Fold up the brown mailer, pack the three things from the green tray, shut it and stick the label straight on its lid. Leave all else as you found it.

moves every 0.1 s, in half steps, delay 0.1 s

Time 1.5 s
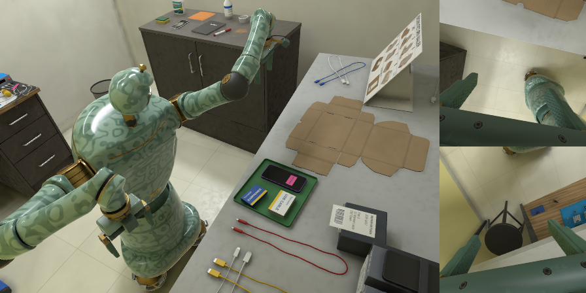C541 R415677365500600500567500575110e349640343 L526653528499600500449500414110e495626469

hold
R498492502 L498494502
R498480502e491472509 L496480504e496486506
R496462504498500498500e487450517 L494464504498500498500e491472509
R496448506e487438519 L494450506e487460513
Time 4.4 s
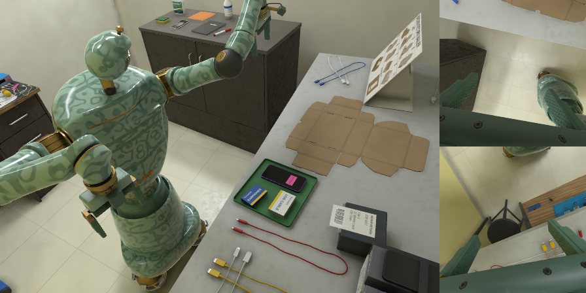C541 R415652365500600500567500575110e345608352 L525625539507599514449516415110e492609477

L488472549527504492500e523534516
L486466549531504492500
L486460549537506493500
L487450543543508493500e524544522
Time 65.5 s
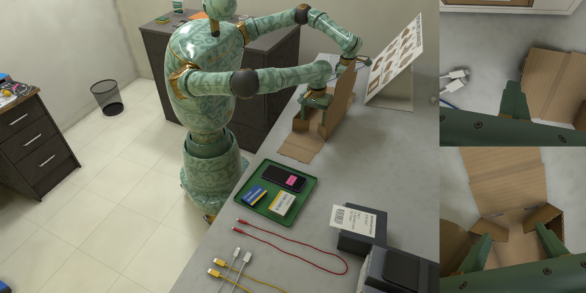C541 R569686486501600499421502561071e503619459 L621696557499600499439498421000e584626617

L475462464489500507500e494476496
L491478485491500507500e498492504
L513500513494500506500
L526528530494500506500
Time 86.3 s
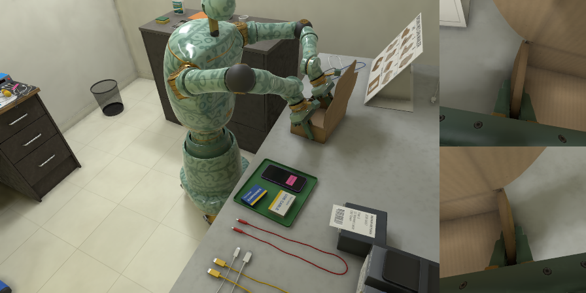C541 R569699478538586467439496421010e500614458 L603699523546581464439500421011e585644613

R500478502 L496480502
R496460506494500496500 L490464505
R483432513e481450511 L479438517e499458516
R477414514e467438508 L478420526502500502500
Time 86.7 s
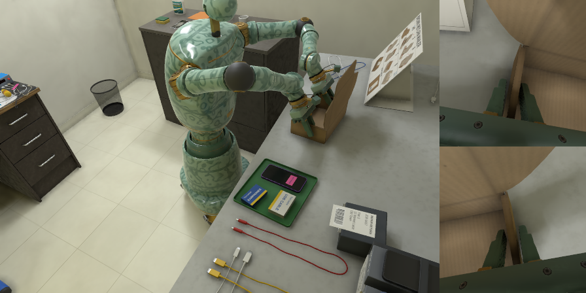C541 R568693479537587467439496421022e499611458 L601693524547580464439500421023e585641614

R474422498 L503430546511500513500
R472444472500500500540 L532452562520500526500
R460468439502500502540 L547462570524500532500
R446484416506500506540 L547464570524500530500
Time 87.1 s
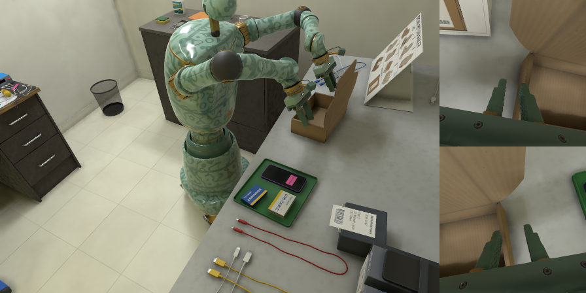C541 R562678476538586467439496420052e490601456 L604679535537588472439500421023e584631621

R437500407513500515527 L538468559520500526500
R435514405520500526500e424538442 L529476544515500519500
R439520405524498530500e434552447 L516490525509500511500
R439524405524498530500e443556456
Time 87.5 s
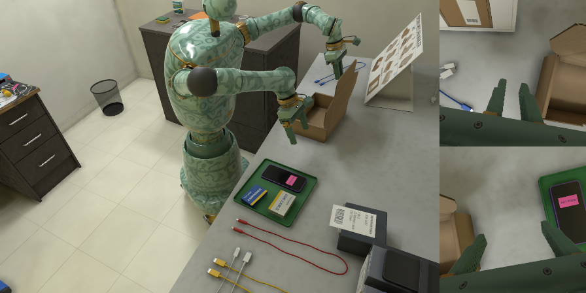C541 R548679456526594477440497420089e472605444 L612673546522596483438500421023e583626625

R437526407524500528500e454546469 L500500502
R436526411524500528500e470540478
R449520424520500524500e485528487
R462516443515500519500e496516494
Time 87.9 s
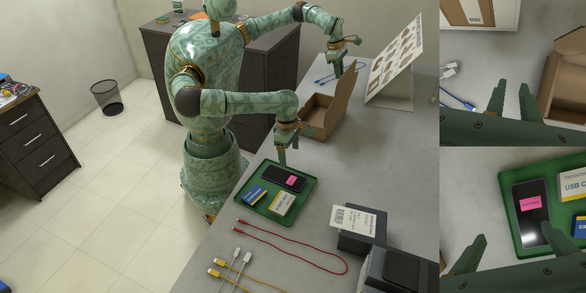C541 R535684436506600495441500419089e461615436 L612673546521596484438500421023e583626625

R478508470507500511500
hold
R498500500500500502500
L500500500
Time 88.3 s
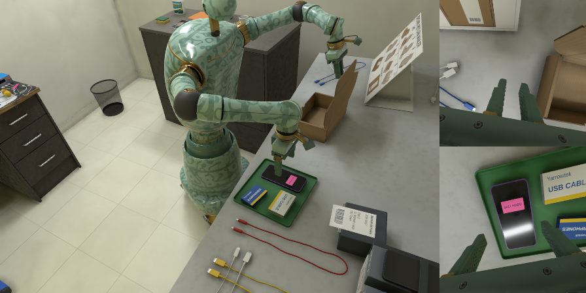C541 R531686431500600500442500419089e460617435 L612673546521597484438500421023e583625625

hold
hold
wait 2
L498498502
R498498502
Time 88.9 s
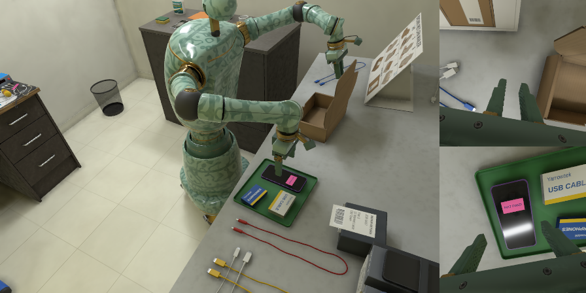C541 R531686430499600500442500419089e461617435 L612673546521597484438500421023e583625625

hold
hold
hold
R494518496500502498500e496516494
R491538489500504498493e489534489 Le500500500
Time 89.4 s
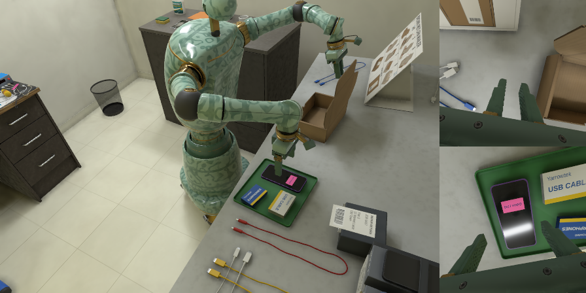C541 R531686431499600500442500419089e461617435 L612673546521597484438500421023e583625625

R493550491e495536490
R498552498
R500546502
R500534502
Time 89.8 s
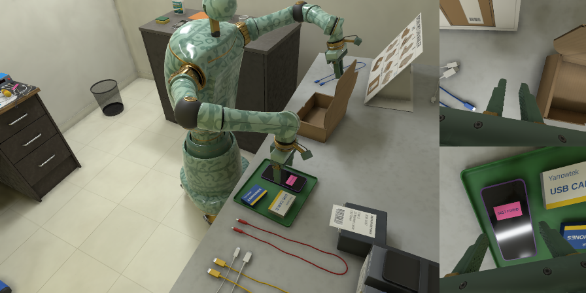C541 R530696429500600500440500420082e460624433 L612673546521597484438500421023e583626625

R498522500
R498512500
R500506500
hold
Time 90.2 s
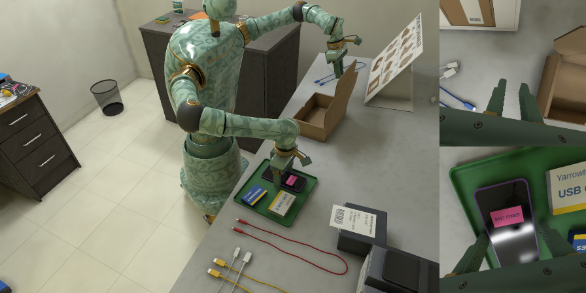C541 R530701429500600500440500420082e460626433 L612673546521597484438500421023e583625625

hold
R500500502500500500482
hold
hold
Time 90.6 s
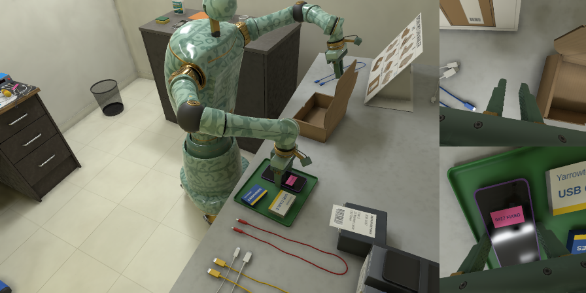C541 R530701429500600500440500420071e461626433 L612673546521597484438500421023e583626625

R498500500
hold
R498500500500500500490
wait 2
R509472515
R519444535500494500500
R528424562500464500500
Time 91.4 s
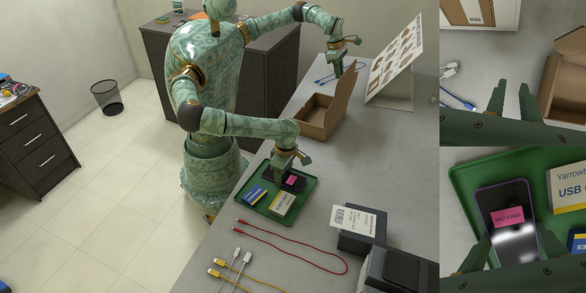C541 R531700430500600500440500420071e461626433 L612673546521597484438500421023e583626625

R528420586500430500500
R524432606500412500500
R522446618500408500500
R527458620500406500500
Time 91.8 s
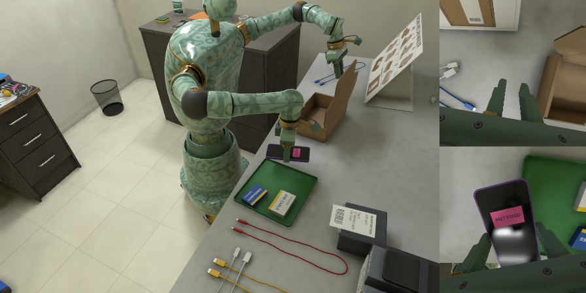C541 R537684448500600500480500402071e466617437 L612673546521597484438500421023e583625625

R538466617502404498500e564468537
R560482609502404500500e583476548
R583496598502410500500e600490559
R596504593502430498500 L500500502
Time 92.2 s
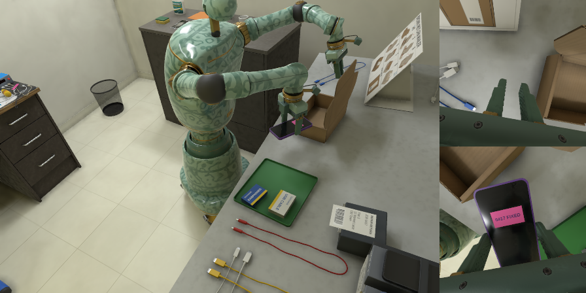C541 R546677472500600499550499413071e481610445 L612673546521597484438500421023e583625625

R598504593500454498500
R595504595500478498500
R592504591
R577502574
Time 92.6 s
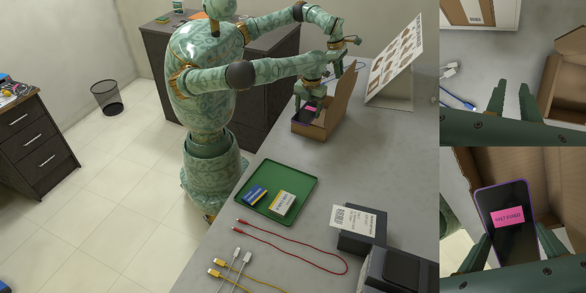C541 R566678492499600499578500437071e503612462 L612673547521597484438500421023e583625625

R558502556
R532500530
R511498511500500498500
hold
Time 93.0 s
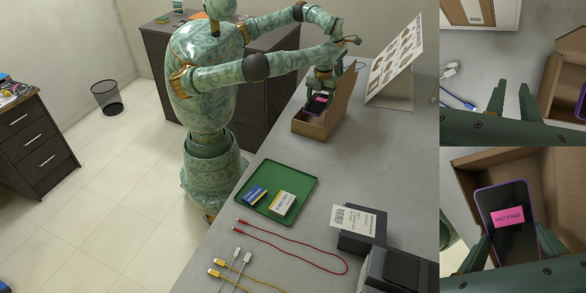C541 R579679505500600499578500438071e513615476 L612673547521597484438500421023e583625625

hold
R502536502502500500500
R506572504502498500500
R504580502
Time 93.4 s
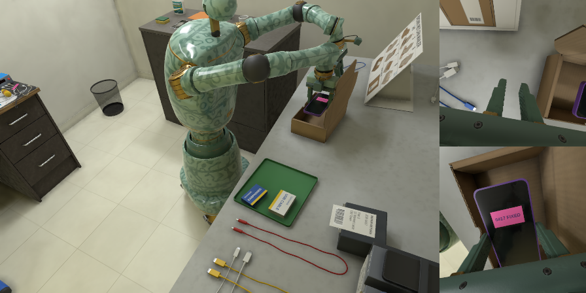C541 R580682505500600500579500438071e514617476 L612673547521597484438500421023e583625625

R500568500
R498552500500500498500
R500540500
R500526500
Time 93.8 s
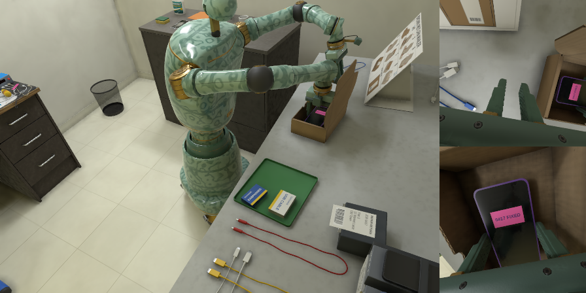C541 R580698505500600500579500439071e516626476 L612673547521597484438500421023e583625625

R498516502
R498506500
R498504500502500500510
R498504500502500500509
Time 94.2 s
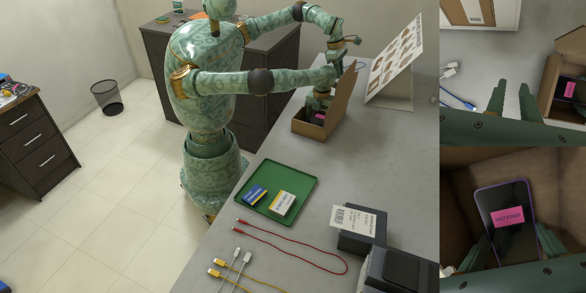C541 R580701505500600500579500439071e517628476 L612673547521597484438500421023e583625625

hold
hold
hold
hold
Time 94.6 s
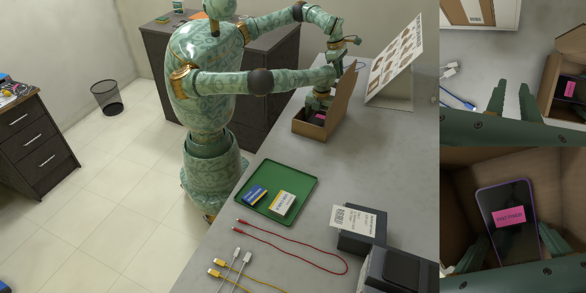C541 R580702505501600500579499439080e517628475 L612673547521597484438500421023e583625625

R498472500
R498436498
R496402496
R487390489
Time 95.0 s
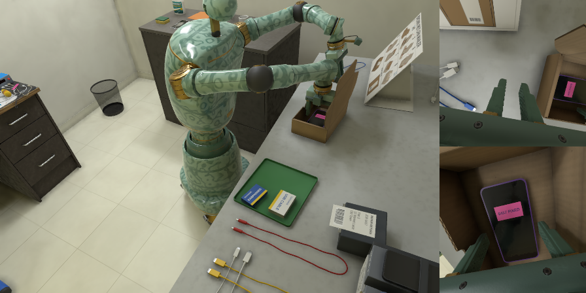C541 R580693505500600500579500439080e516625475 L612673546521597484438500421023e583625625

R463416457
R437454421500500500492
R425480402
R421490398
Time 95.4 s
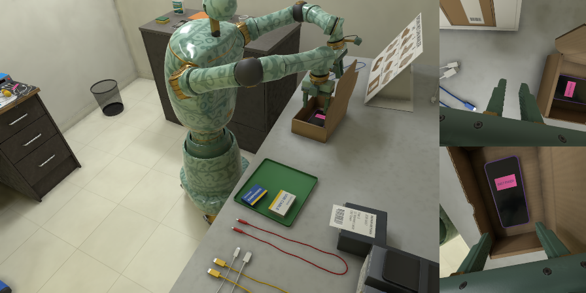C541 R571677493501600501579499439072e507613467 L612673546521597484438500421023e583625625

R419496398
R421500398
R429504395498498502500
R436510389
